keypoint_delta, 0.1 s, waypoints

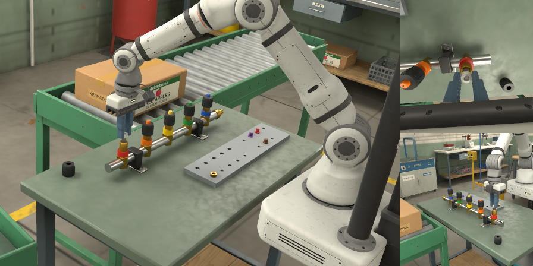R -126 731 1405, 1 100 0, -59 0 -81, 18. Base. Camera 866, 6 45 89, 99 -12 0

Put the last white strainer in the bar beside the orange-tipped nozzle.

R501505500495500495502500504 B500500500
